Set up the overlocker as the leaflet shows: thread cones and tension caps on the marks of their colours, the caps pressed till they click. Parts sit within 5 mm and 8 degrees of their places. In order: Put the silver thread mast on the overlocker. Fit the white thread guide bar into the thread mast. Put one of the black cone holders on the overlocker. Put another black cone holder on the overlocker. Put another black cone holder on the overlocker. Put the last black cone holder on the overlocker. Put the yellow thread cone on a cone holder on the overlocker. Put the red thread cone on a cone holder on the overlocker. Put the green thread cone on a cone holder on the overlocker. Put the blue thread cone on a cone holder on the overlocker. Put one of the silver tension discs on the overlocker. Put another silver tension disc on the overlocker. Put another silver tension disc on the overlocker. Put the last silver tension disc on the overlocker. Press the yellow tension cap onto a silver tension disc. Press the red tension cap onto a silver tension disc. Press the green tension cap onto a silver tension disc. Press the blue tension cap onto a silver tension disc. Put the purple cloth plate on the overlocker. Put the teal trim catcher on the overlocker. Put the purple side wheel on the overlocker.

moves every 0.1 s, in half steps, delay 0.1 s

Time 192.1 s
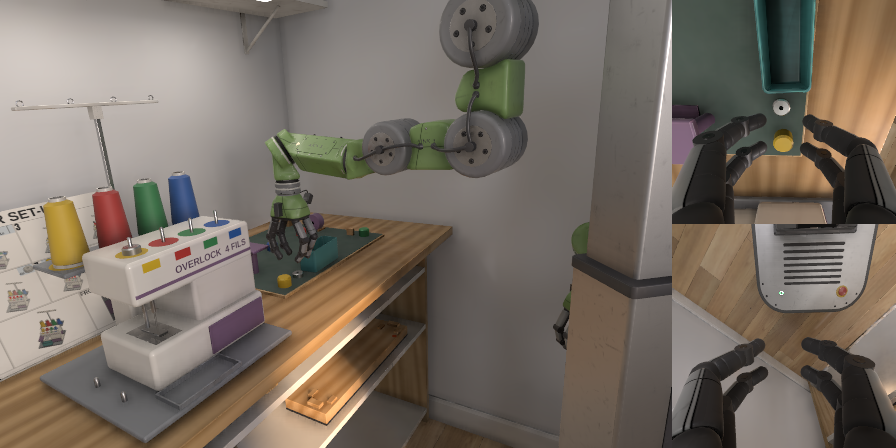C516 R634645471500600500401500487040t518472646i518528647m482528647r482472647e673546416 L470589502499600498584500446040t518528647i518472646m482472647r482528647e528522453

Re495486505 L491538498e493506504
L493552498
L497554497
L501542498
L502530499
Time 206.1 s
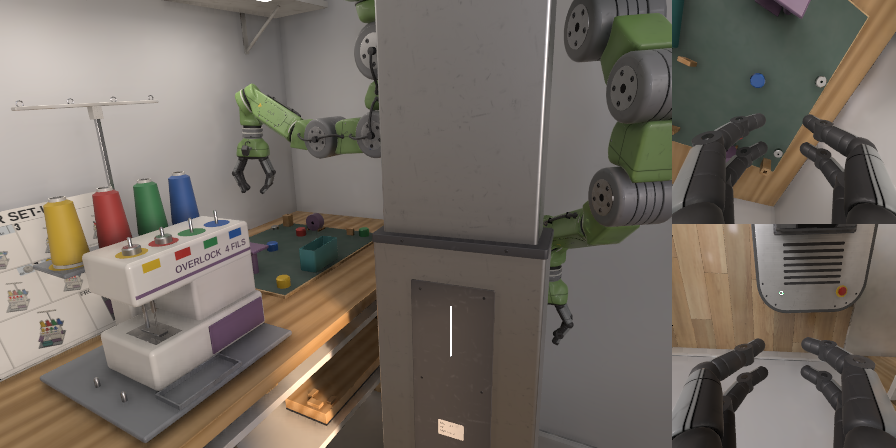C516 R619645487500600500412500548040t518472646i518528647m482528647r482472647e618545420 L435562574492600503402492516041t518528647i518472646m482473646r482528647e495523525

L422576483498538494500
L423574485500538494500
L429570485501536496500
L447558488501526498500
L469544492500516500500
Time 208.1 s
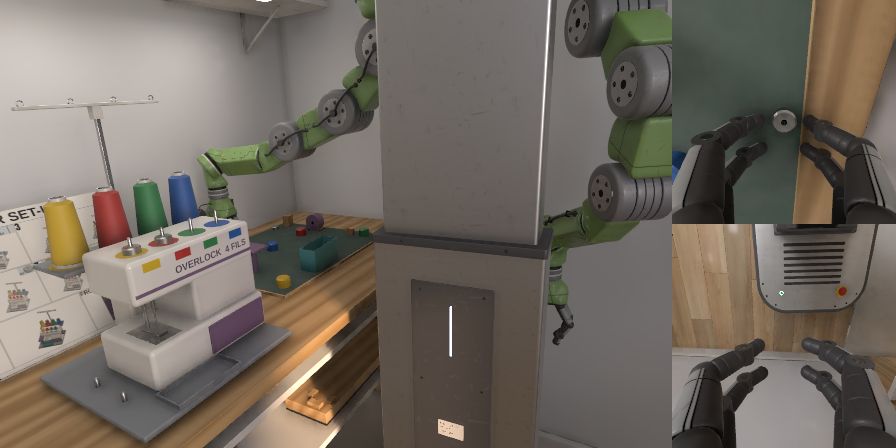C516 R619645487500600500412500548040t518472646i518528647m482528647r482472647e618543421 L411602570501600502416500554041t518528647i518472646m482473646r482528647e474523529

hold
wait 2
L503502497
hold
Li500501501
L502502499i500501501
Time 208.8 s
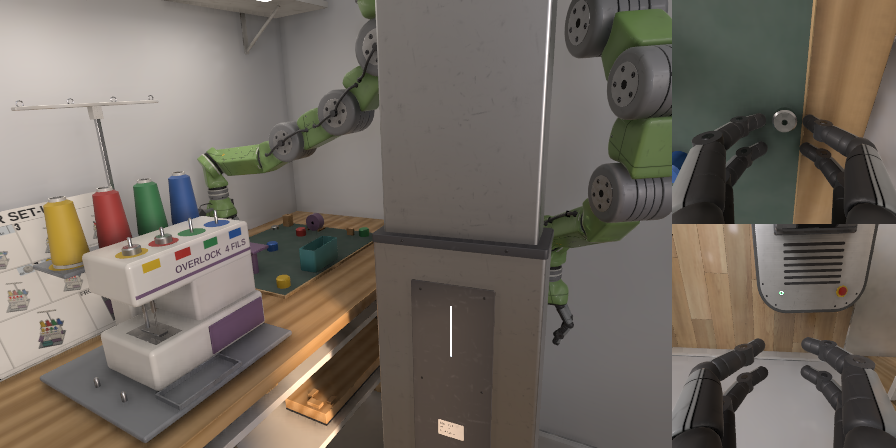C516 R619645487500600500412500548040t518472646i518528647m482528647r482472647e618543421 L411602570501600502416500554040t518528647i518472646m482473646r482528647e474523529

hold
Lt500496500i500503501m500502501r500497500
L502502499t500491500i500508500m500507501r500492500
L502502501t500494500i500506500m500505500r500495500
L502502501t500495498i500509498m500507498r500493498
Lt500492497i500516496m500512496r500488497
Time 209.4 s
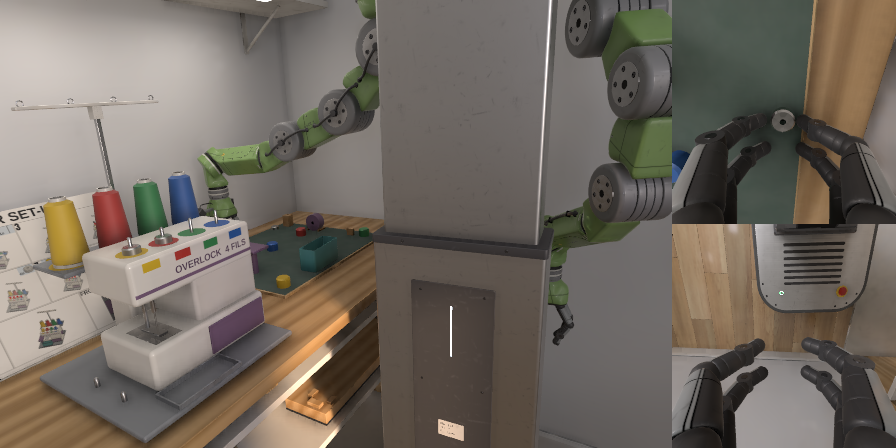C516 R619645487500600500412500548040t518472646i518528647m482528647r482472647e618543421 L411602570501600502416500554031t518521646i518473647m482479646r482521646e474523529

Lt500491497i500519495m500513496r500487496
hold
Lt500492498i500515496m500506499r500494498
L502496499i500515496
L504474499502498501500t500491497
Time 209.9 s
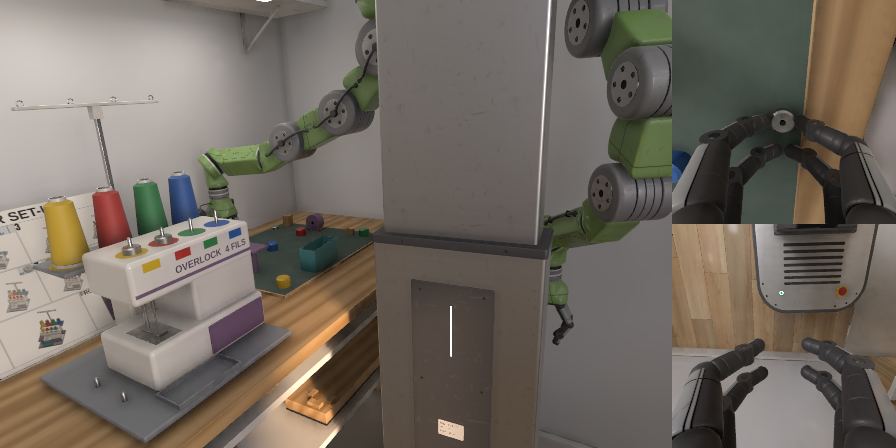C516 R619645487500600500412500548040t518472646i518528647m482528647r482472647e618543421 L411602570501600502416500554024t518519646i518479646m482492643r482508642e474523529

L508450500500492500500
L522430498500480500500
L532424497500470500500
L540426495499464498500
L540428495498462499500
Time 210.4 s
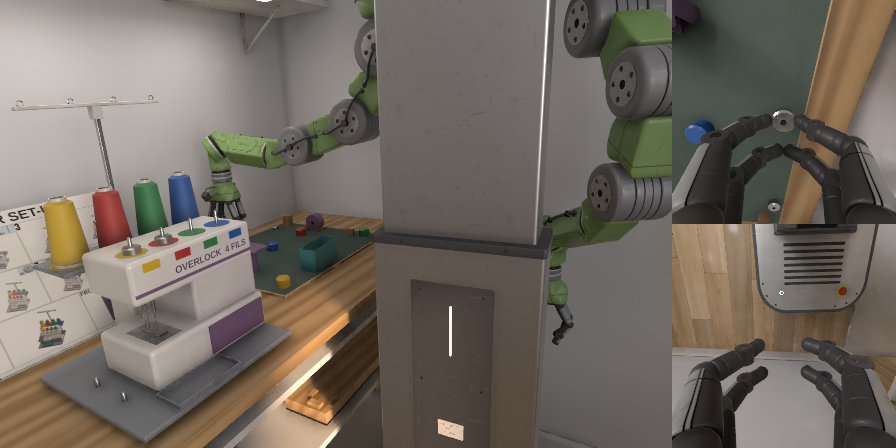C516 R619645487500600500412500548040t518472646i518528647m482528647r482472647e618543421 L416586570500600503407499537024t518519646i518479646m482492643r482507642e481525526

L538432495497462497500
L538432495497462497500
L538430495499460498500
L540430495499460498500
L540430495498460499500
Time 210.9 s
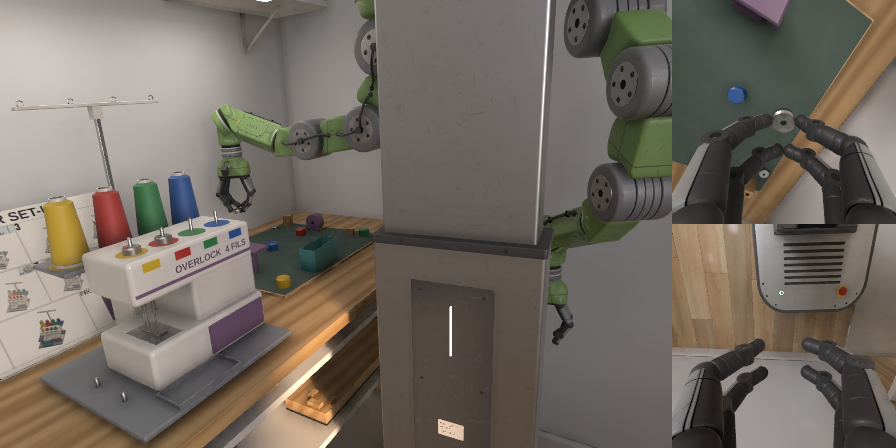C516 R619645487500600500412500548040t518472646i518528647m482528647r482472647e618543421 L426569569499600502400499504024t518519646i518479646m482492643r482507642e488521524

L541430497497462497500
L539430497497462497500
L538430495499462498500
L538432495499462498500
L539434497498462499500
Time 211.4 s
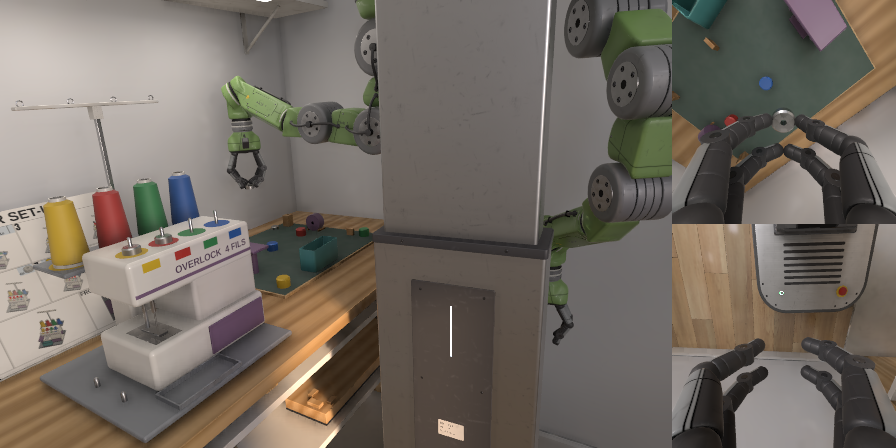C516 R619645487500600500412500548040t518472646i518528647m482528647r482472647e618543421 L436551568499600501405499470024t518519646i518479646m482492643r482507642e495510522

L532444497498468499500
L524458497499478498500
L514478498499488496500
Re500498500 Le497496503
hold
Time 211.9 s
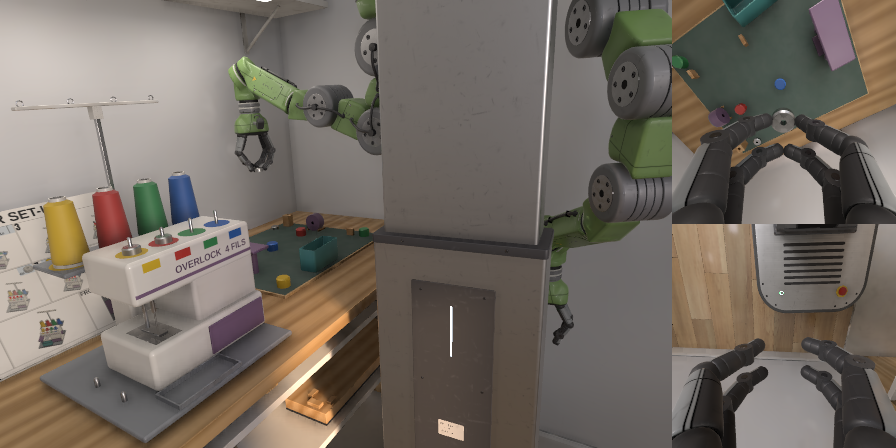C516 R619645487500600500412500548040t518472646i518528647m482528647r482472647e618543421 L441543568500600500411500454024t518519646i518479646m482492643r482507642e497503522

hold
B500499501
B499495508
B498487520
B498477536
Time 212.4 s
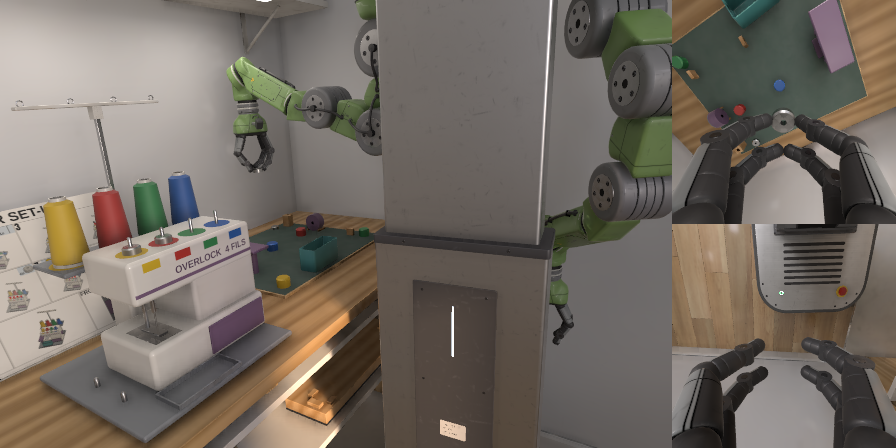C516 R619645488500600500412500547040t518472646i518528647m482528647r482472647e619543421 L440543566500600500412500453024t518519646i518479646m482492643r482507642e497504521

B497467550
B497459561
B497454570
Lt500490496i500513496 B497451575
B497450577
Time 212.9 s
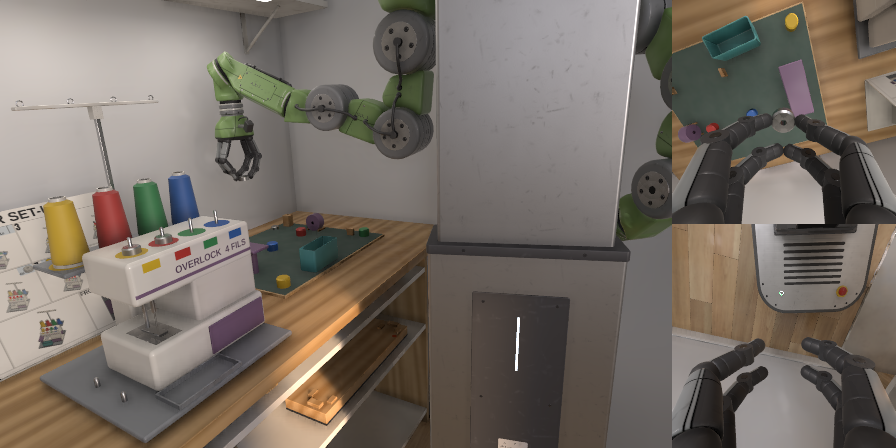C516 R629645488500600500403500526040t518472646i518528647m482528647r482472647e644543424 L436542522500600500425500434024t518519646i518479646m482492643r482507642e502504491

B497450575
B497453571
B497459563
B497467552
B498475539
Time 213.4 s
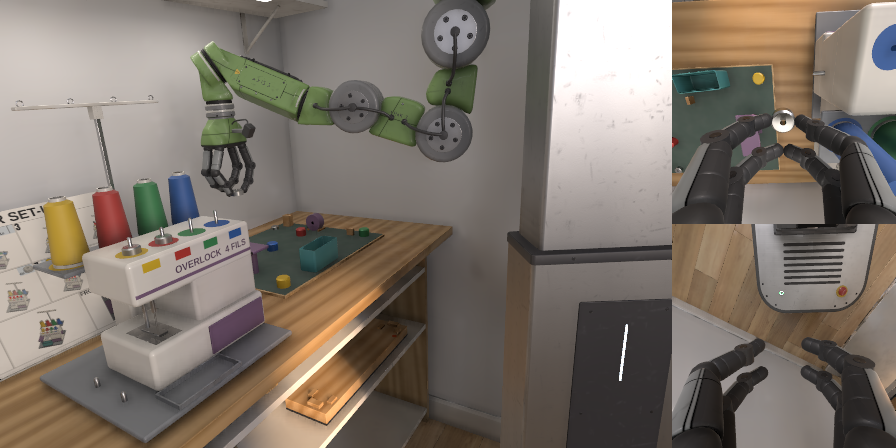C516 R638645491500600500400500502040t518472646i518528647m482528647r482472647e668543432 L443542479500600500443500418024t518519646i518479646m482492643r482507642e514504464

B498484524
hold
hold
hold
hold
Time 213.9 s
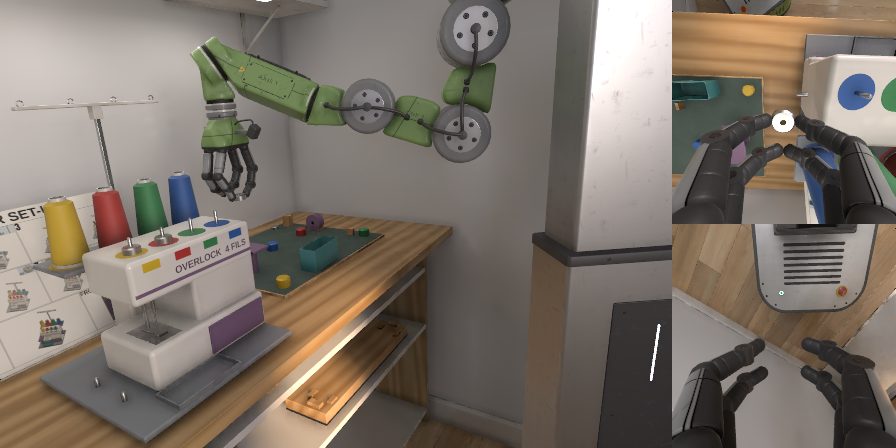C516 R639645492500600500400500498040t518472646i518528647m482528647r482472647e672543434 L444543472500600500446500416024t518519646i518479646m482492643r482507642e517504460

hold
hold
hold
hold
hold
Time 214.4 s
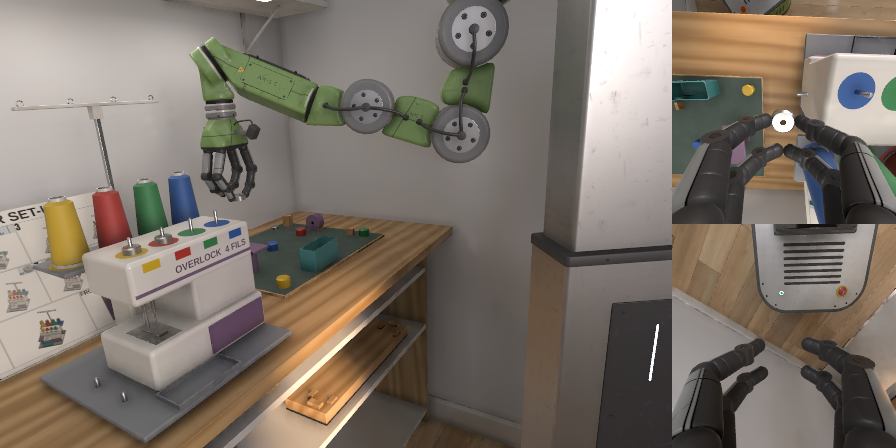C516 R639645491500600500400500498040t518472646i518528647m482528647r482472647e672543434 L445542472500600500446500416024t518519646i518479646m482492643r482507642e517504460

hold
L484498480
L465498458
L444496435501500502500
L436496421
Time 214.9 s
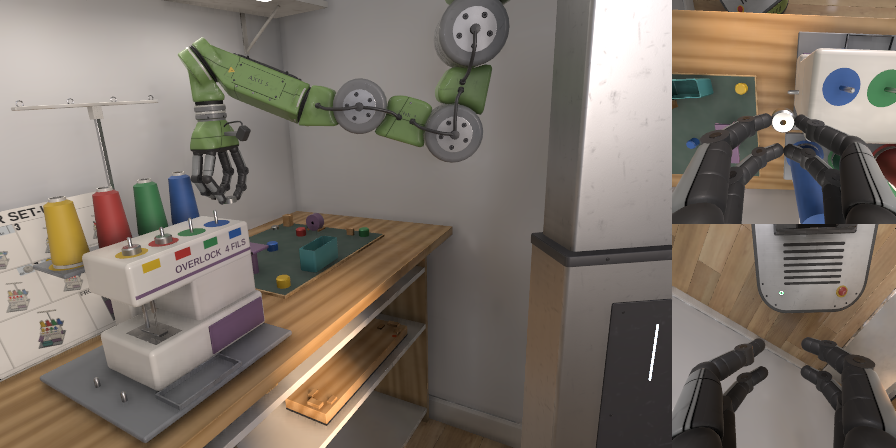C516 R639645492500600500400500498040t518472646i518528647m482528647r482472647e672543434 L440543466501600500446500416024t518519646i518479646m482492643r482507642e514503459

L446486407501500504500
L467474399
L493464402501500504500
L510462412501500504500
L513478438
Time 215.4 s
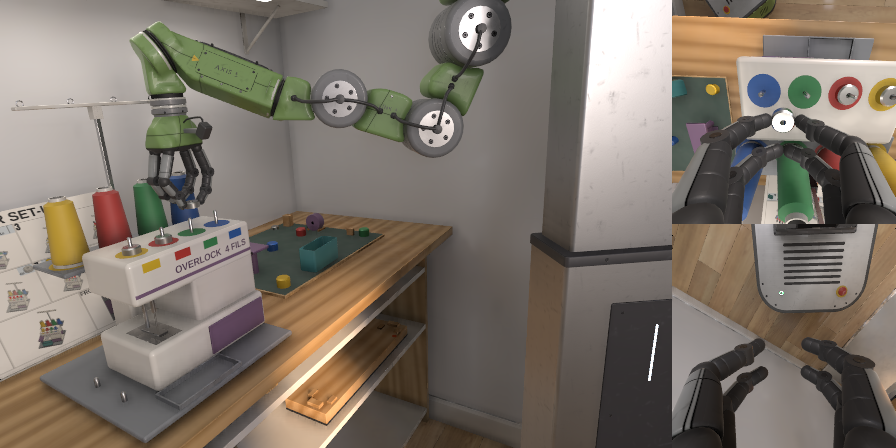C516 R639645491500600500400500498040t518472646i518528647m482528647r482472647e672543434 L430537441499600502446501416024t518519646i518479646m482492643r482507642e504498447

L509496466
L504506486
L501506498
hold
hold
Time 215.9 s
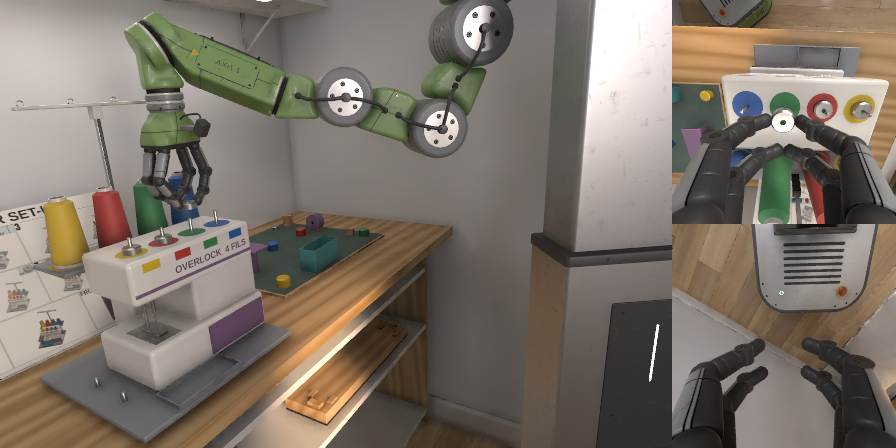C516 R639645491500600500400500498040t518472646i518528647m482528647r482472647e672543434 L431537436498600502446500416024t518519646i518479646m482492643r482507642e505499445

hold
hold
L501502498499500504500
L501508498500502508500
L501514498e510516499
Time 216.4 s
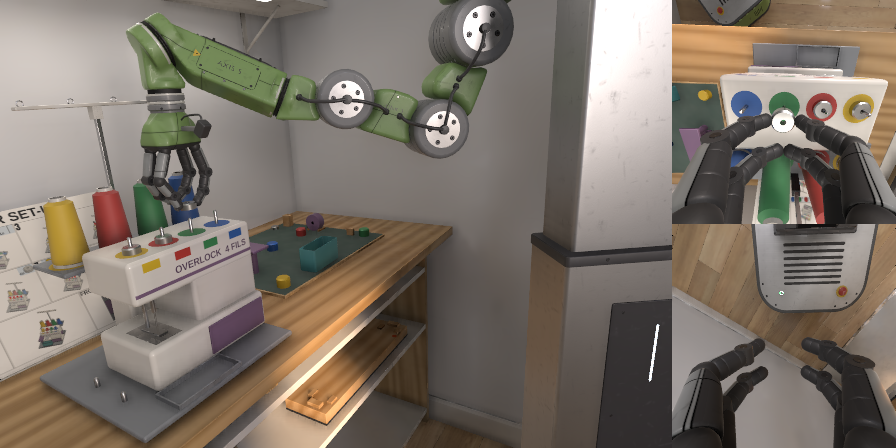C516 R639645491500600500400500498040t518472646i518528647m482528647r482472647e672543434 L431538436496600501446499416024t518519646i518479646m482492643r482507642e505500445

L502516499501500502500e506508500
L502516499e502508501
L502518501e504512501
L502518499
L502522501
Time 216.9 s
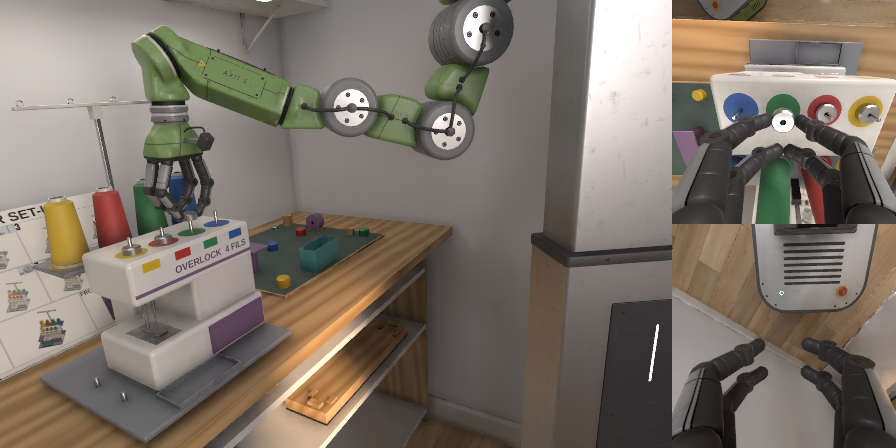C516 R639645491500600500400500498040t518472646i518528647m482528647r482472647e672543434 L431542436495600502446499416024t518519646i518479646m482492643r482507642e507503445

L502526499
L502526501
L502516499
L502506501
hold
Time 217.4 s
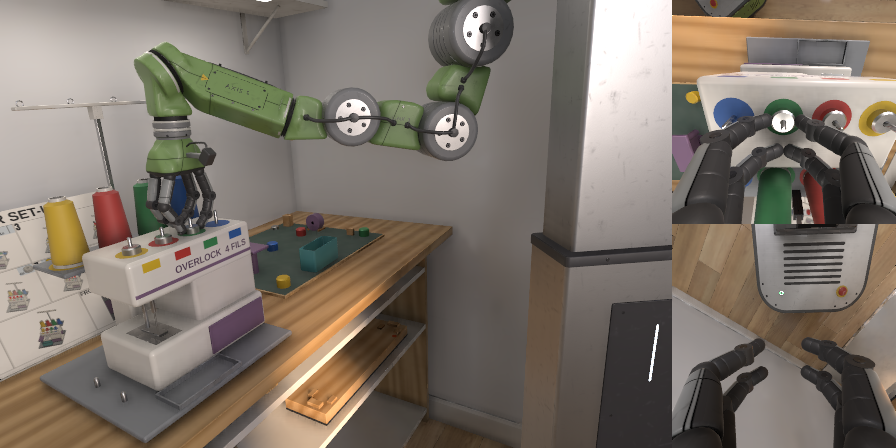C516 R639645491500600500400500498040t518472646i518528647m482528647r482472647e672543434 L431548436495600502446499416024t518519646i518479646m482492643r482507642e507507445

hold
L502500499t500493498i500509498
Lt500498499i500503499
Lt500501500i500499500m500499500r500501500
Lt500501500i500499500m500498500r500502500
Lt500501500i500498500m500497500r500503500
Lt500502499i500497500m500497500r500503500
Lt500506499i500493500m500492501r500509501
Lt500508500i500490501m500486503r500514503
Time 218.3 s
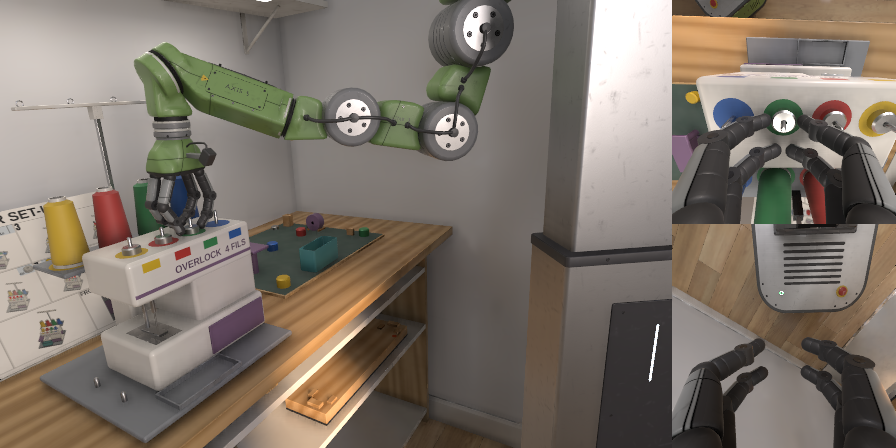C516 R639645491500600500400500498040t518472646i518528647m482528647r482472647e672543434 L431548436495600502446499416029t518522646i518478646m482489643r482511642e507507445

Lt500505501i500489501m500486503r500514504
Li500491501m500489502r500510503
Li500492501m500494501r500506501
Lr500503501
L502496501
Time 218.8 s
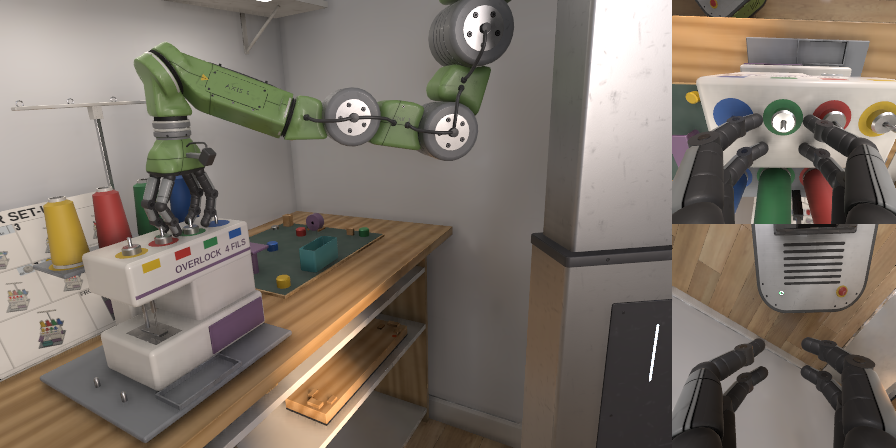C516 R639645491500600500400500498040t518472646i518528647m482528647r482472647e672543434 L431548435495600502445499416045t518528647i518468646m482473646r482527646e507507445

L502476501i500497501
L501450504501496502500i500499501
L500426508501488504500i500503500m500499500
L499420517501478504500i500507500
L498432523501470504500
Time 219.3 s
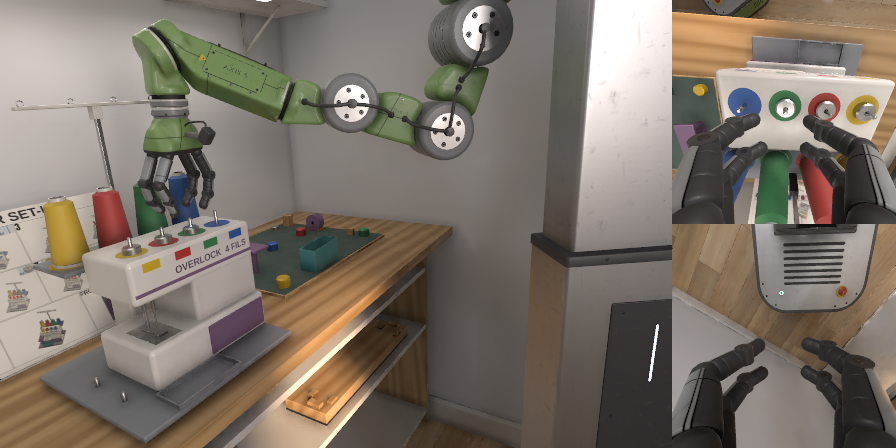C516 R639645491500600500400500498040t518472646i518528647m482528647r482472647e672543434 L431537437493600502450498413046t518528647i518466647m482473646r482528647e507501445

L497454526502466506500
L495472526504464505500e501488512
L495478526504464505500e499496511
L496484528504464505500e501498512
L496486528504464505500e503496512
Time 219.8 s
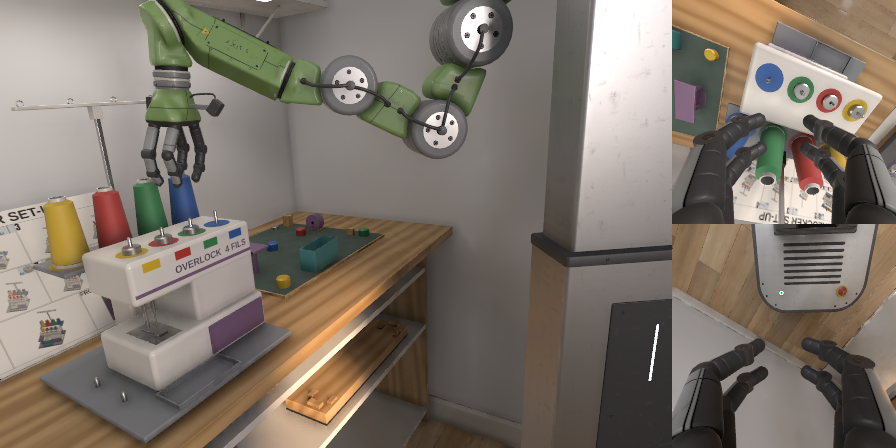C516 R639645491500600500400500498040t518472646i518528647m482528647r482472647e672543434 L429527444488599501483499402041t518528647i518471647m482472646r482528647e508494449

L497488526505464505500e503500510
Re500500500 L497486526506464507500e499508511
L497486526506464507500
L495486526506464507500
L495488526506466507500
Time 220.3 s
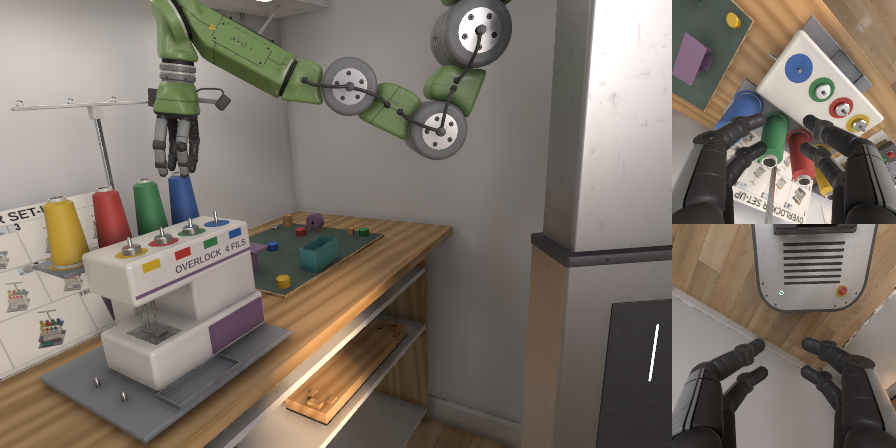C516 R639645492500600500400500498040t518472646i518528647m482528647r482472647e672543434 L427524451482598501516503401041t518528647i518471647m482472646r482528647e508494452

Re500498500 L497488526506466507500e501502512
L497488526507466504500e499504511
L497488526507466504500e499502511
L497490520505472505500
L500492515504480505500
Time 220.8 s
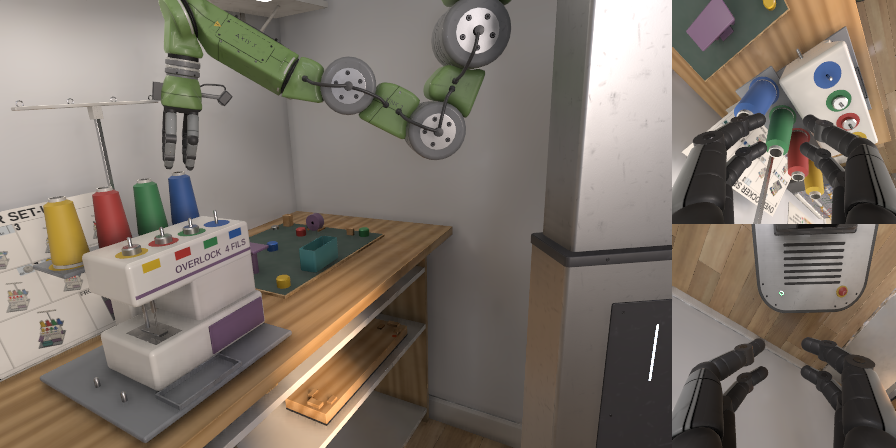C516 R639645491500600500400500498040t518472646i518528647m482528647r482472647e672543434 L426521457478598500542509410041t518528647i518471647m482472646r482528647e508494454

L502494508503490503500
hold
hold
hold
hold
B501500499
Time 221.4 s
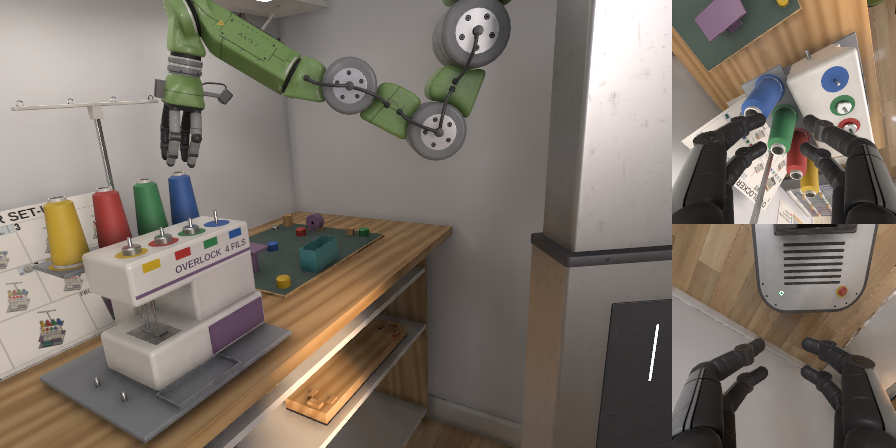C516 R639645491500600500400500498040t518472646i518528647m482528647r482472647e672543434 L425521458476597500547512413041t518528647i518471647m482472646r482528647e509494455

L502498499 B506503493
B517508481
B529514467
B541518455
B550522446
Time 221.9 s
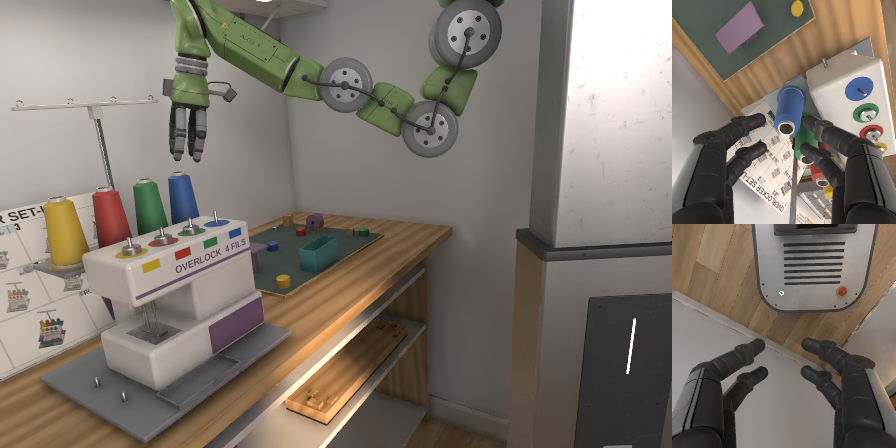C516 R639645497500600501400500504040t518472646i518528647m482528647r482472647e669543437 L424520477476597503541513410041t518528647i518471647m482472646r482528647e507494466

B557525438
B560526434
B561525433
B558524437
B552522442
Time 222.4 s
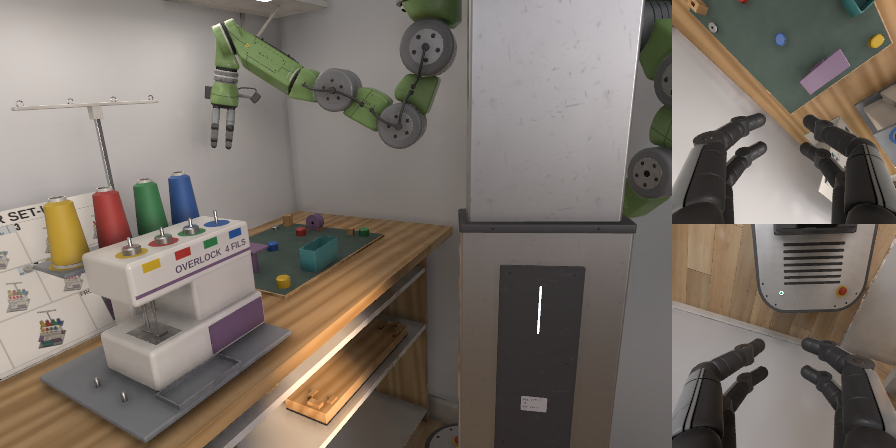C516 R641645522500600500404500529040t518472646i518528647m482528647r482472647e655543457 L427521557478597507518511402041t518528647i518471647m482472646r482528647e506494528

B543519451
B534515462
B522510476
B509504489
hold
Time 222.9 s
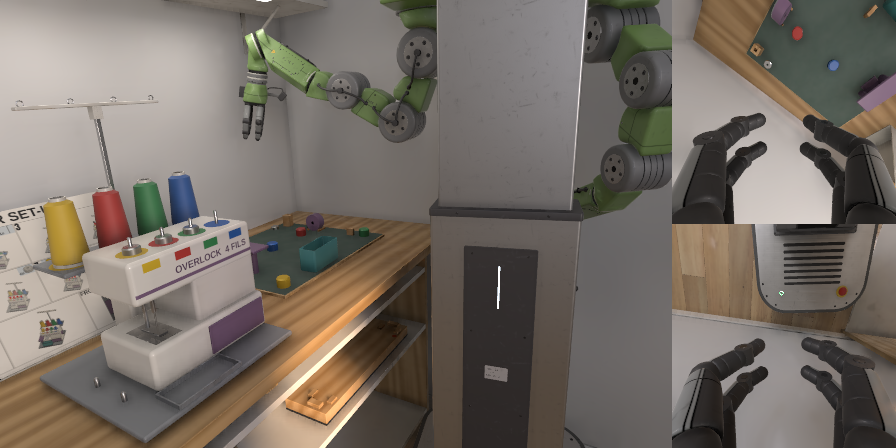C516 R645646534500600499408500540040t518472646i518528647m482528647r482472647e650543467 L437521594479597509506511401041t518528647i518471647m482472646r482527647e512494554

hold
hold
hold
hold
hold
